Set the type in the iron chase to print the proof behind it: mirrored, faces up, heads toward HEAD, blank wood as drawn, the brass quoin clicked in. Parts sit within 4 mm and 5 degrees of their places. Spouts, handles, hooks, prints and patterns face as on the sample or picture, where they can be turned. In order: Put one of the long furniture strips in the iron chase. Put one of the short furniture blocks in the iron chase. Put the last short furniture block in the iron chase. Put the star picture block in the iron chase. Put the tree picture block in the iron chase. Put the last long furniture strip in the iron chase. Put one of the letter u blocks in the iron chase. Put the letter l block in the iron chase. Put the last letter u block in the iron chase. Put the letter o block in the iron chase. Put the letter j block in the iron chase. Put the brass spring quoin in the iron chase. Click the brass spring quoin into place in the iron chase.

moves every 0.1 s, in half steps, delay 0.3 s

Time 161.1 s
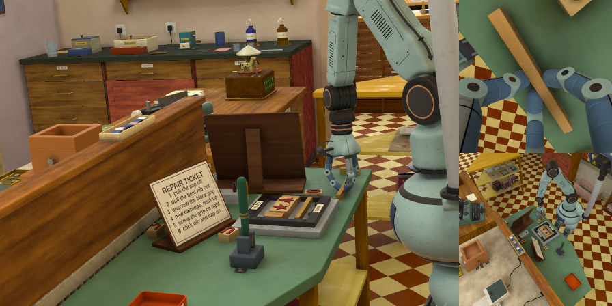C515 R572654715501600493482507598014t500486646i515509647m488506645e581508698

hold
R500498500
R500488500
R498474499m504502499
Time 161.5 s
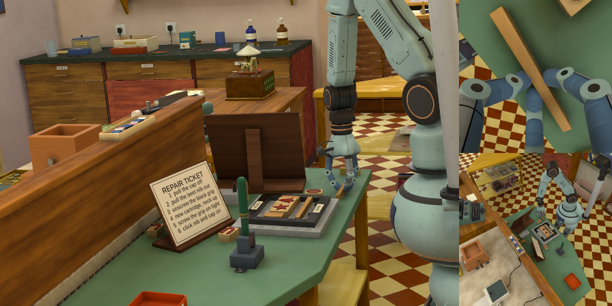C515 R572654715501600493482507598012t500487646i515509648m489505646e581508698

R493456493
R482442484502500501500
R463432473505500504500i491493495
R443430459508498506500
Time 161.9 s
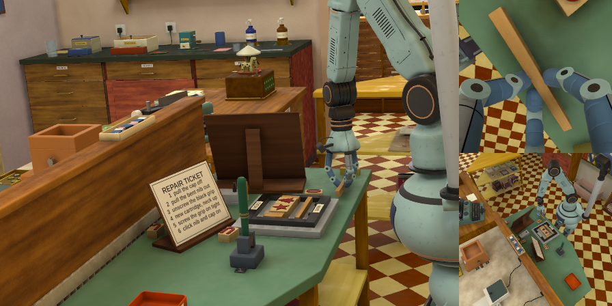C515 R572648714501600493482507598012t500487646i515508648m489505646e584504693

R423444442512498511500
R410468433513500512500
R401486429511500513500
R398496426505498514500
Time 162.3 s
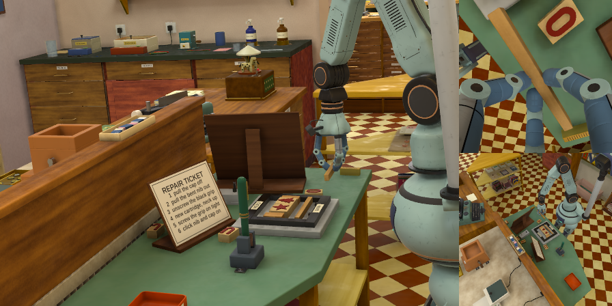C515 R562635708498600498481501598012t500487646i515508648m489505646e589497680

R398500426495496511500
R399504428485496507500
R403512433480498500500
R412520441480498498500
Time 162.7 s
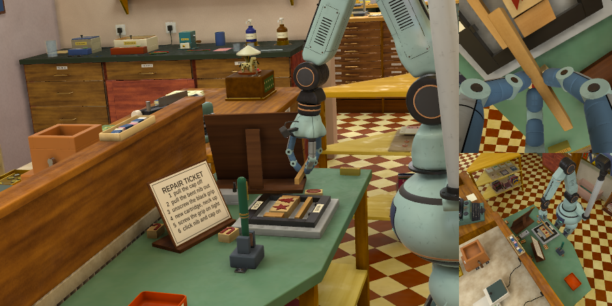C515 R541632692489599505481493598012t500487646i515508648m489505646e587495669

R429528454482498497500
R452534468488498499500
R476534482
R492528494497500500500
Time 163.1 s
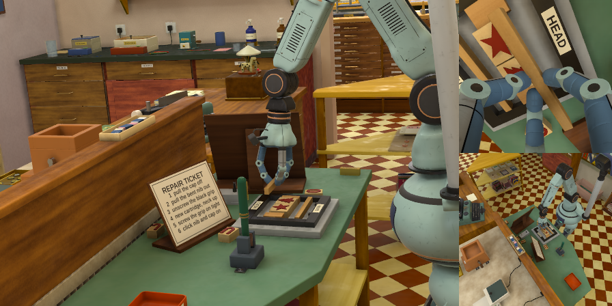C515 R521635678490599492479505598012t500487646i515508648m489505646e575500668

R500516500
hold
hold
hold
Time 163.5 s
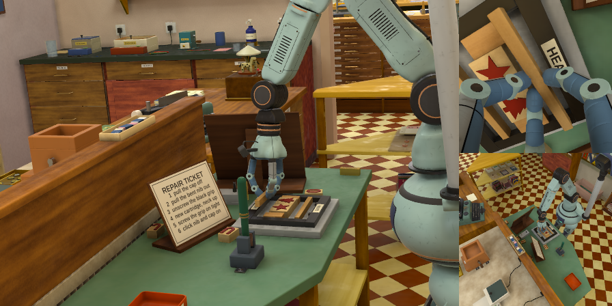C515 R516642675491599488478509597012t500487646i515508648m489505646e566505669

R500506500499502502500
R500514500500504503500
R500518500
R498518499502504501500
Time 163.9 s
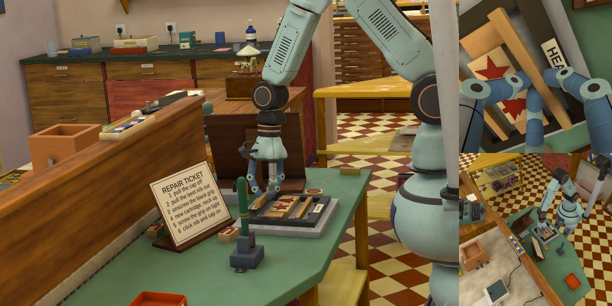C515 R516642675490599488478509597012t500487646i515508648m489505646e566506670

R500510503
R501504506
R502504501507500497500
R502506497515500493500
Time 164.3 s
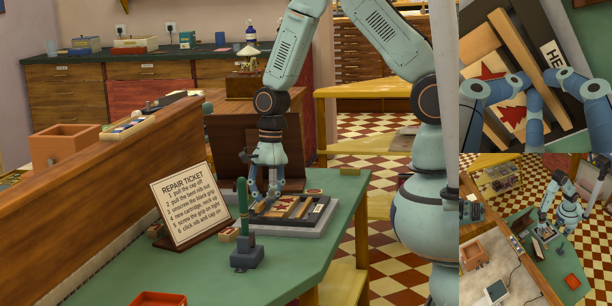C515 R516646675489599489481508598012t500487646i515508648m489505646e564507670

R507506493512500497500
R516504492i491496496m505498498
R523502492
R522502494
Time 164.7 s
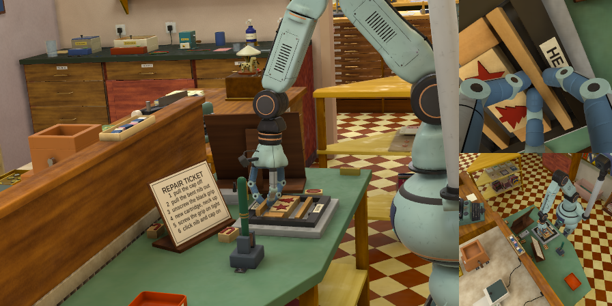C515 R516647675491600496481503598012t500487646i515508648m489505646e563508669

R511504495
R501506498m504501499
R496508502
R494508501
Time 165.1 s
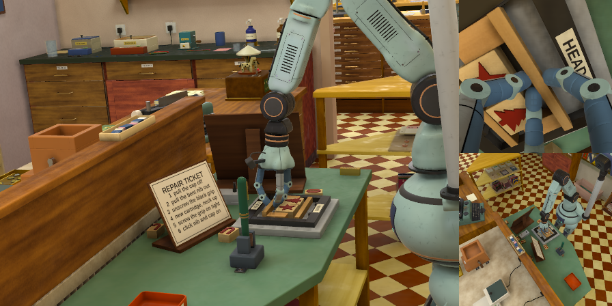C515 R521647674491600497481502598011t500487646i515508648m490503646e564507668

R497508500i492494496
hold
hold
Ri492494496m504502498
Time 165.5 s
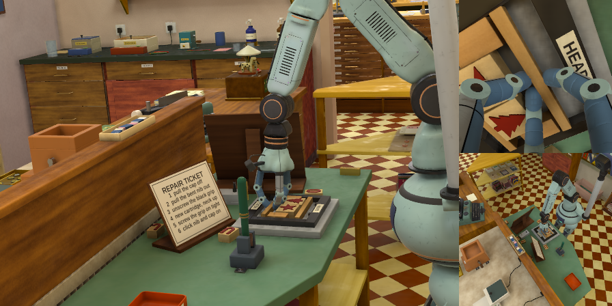C515 R520649674491600497481502598011t500487646i515508648m490503646e563508668

Ri494495497m503502499
Rt500501500i498498499m501501500
Rt500499500i501501500m499500500
Rt500496500i502502500m497501500
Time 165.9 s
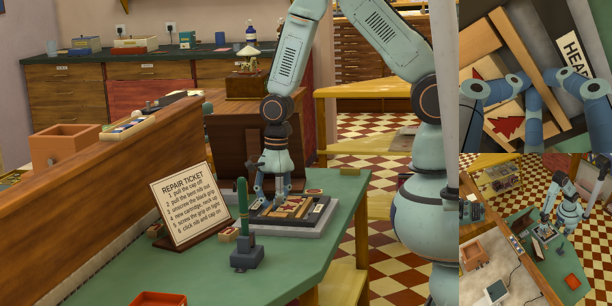C515 R520649674491600497481502598011t500487646i515508648m490504645e562508668

Rt500494500i504502499m495503500
Rt500492500i504503499m491507501
Ri502501499m493506501
Rm496504501
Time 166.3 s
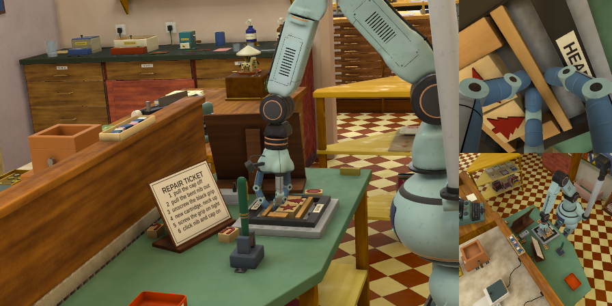C515 R520649674491600497481502598016t500485646i517510648m488504645e562508668

Rt500499501i499500500
hold
Ri499500500
Rt500501500
hold
R500498500t500495500i505503500m495503500
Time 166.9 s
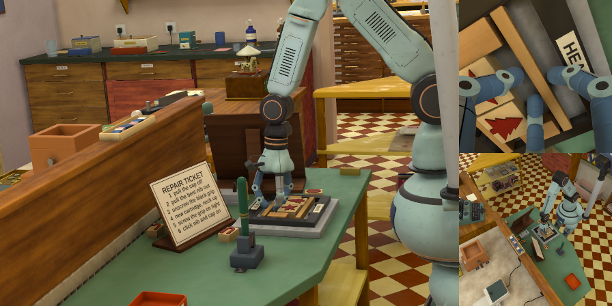C515 R520649674491600497481502598027t500478647i519511647m481510647e562508668

R500486500t500490500i509505500m491506500
R498474499500498500500m492505500
R488460489500492500500i505503500
R478452476503484500500
R466458465506468505500
R455472456510452510500
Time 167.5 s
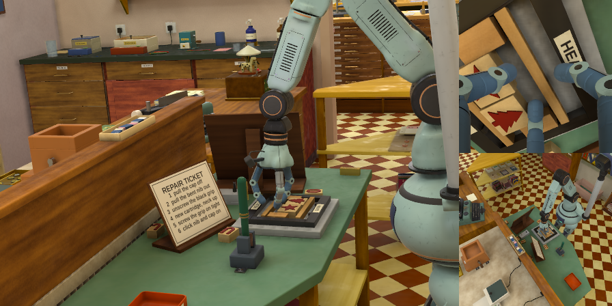C515 R519644673491600496479502598046t500469647i527516647m474515647e566505667

R453486452511442513500
R455494453511440513500
R454498455510438510500
R455500456509436504500
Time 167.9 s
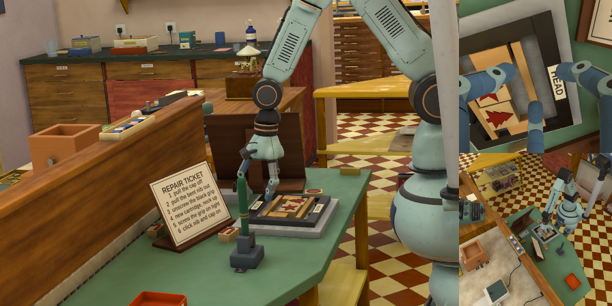C515 R511637665487599499453495588047t500469647i528516647m473516647e568503662

R453502456510436497500
R453504456510438490500
R454508457506442485500
R459514461506448482500
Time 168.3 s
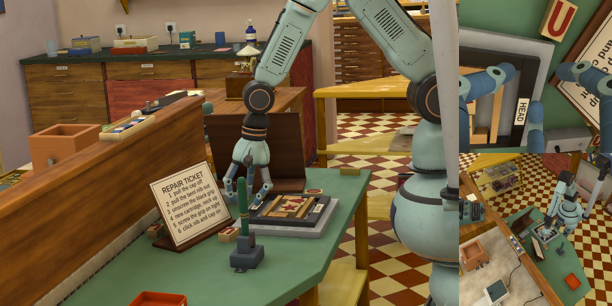C515 R501637655482598499418486556047t500469647i528516647m473516647e565505658

R466524468504458484500
R473530476502468487500
R485530487500478493500
R496526495500486497500
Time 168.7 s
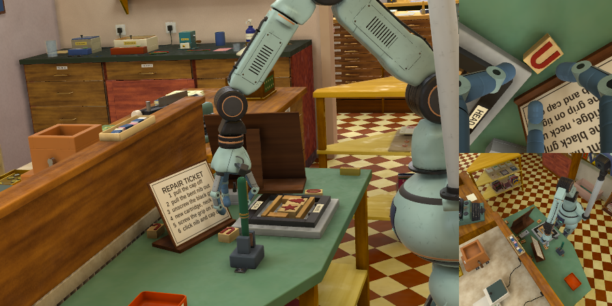C515 R492639646495600500402495517047t500469647i528516647m473516647e556512653

R501514498500492500500
hold
hold
R500512500
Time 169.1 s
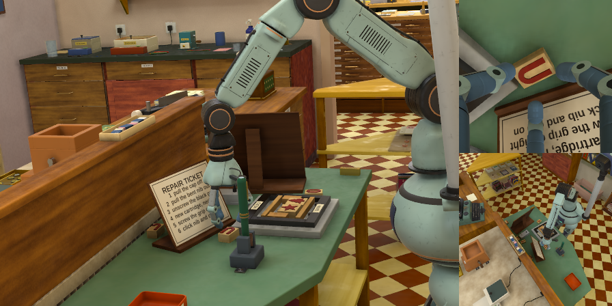C515 R489645644500600500400500501047t500469647i528516647m473516647e549519651

R500522497499498502500
R500524497
R500522500500500500500
R500520500
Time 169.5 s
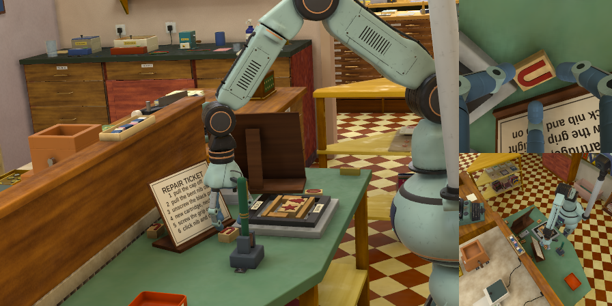C515 R489648643499600500400499500047t500469647i528516647m473516647e547520651

R500514500
R500506500
R500502500
hold
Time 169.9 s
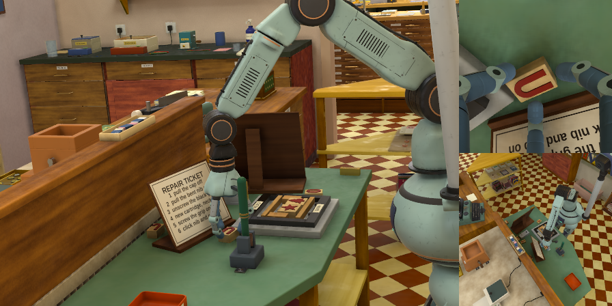C515 R489652643499600500400499500047t500469647i528516647m473516647e546522651

hold
Rt500506500i495497500m504498500
hold
Rt500506500i495497500m504498500
Rt500504500i496497500m504497500
Rt500503499i496497499m504498499
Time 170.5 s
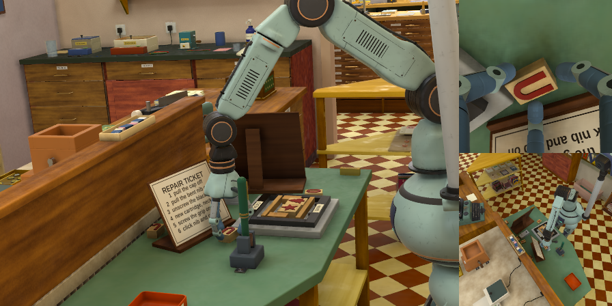C515 R489652643499600500400499500043t500471647i526515647m474515647e545523650

Rt500506497i492495496m508495496
Rt500508496i490495495m510494495
Rm509494496
Ri493496497
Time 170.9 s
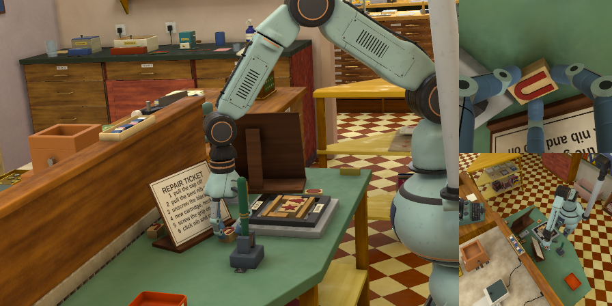C515 R489652643499600500400499500036t500475647i522513647m477514647e545523650

Rm508493496
hold
R500498500t500508497i493496497
R500488500
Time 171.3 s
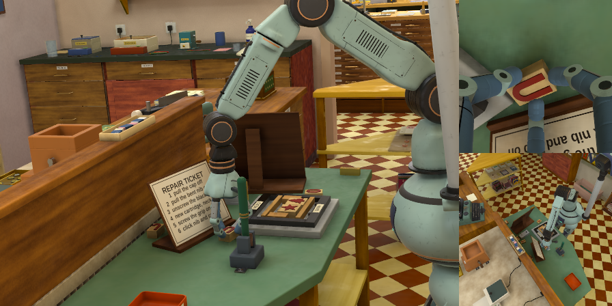C515 R489652643499600500400499500033t500476646i520511645m478514646e545523650

R502472501500502500500m508492496
R505454506499508502500
R509442514499516504500
R514438525500530510500
R521444532498546516500
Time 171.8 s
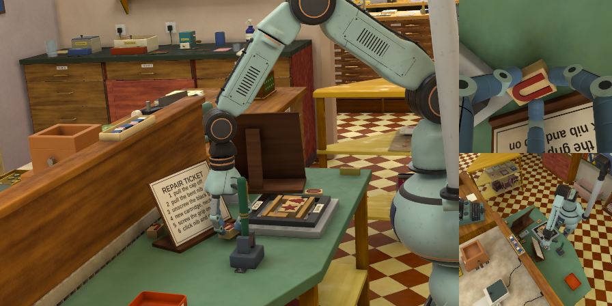C515 R489649643499600500400499501033t500476646i520511645m478513646e547521651

R528458543494556518500
R533474551493560517500
R532488555493564513500
R532496555494564505500
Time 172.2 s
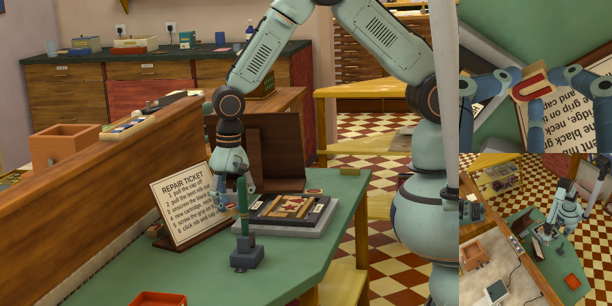C515 R492636648491600500403492523032t500476646i520511645m478513646e557511654

R532500555493564500500
R534502556492564497500
R532504555494558495500
R529508553495552494500
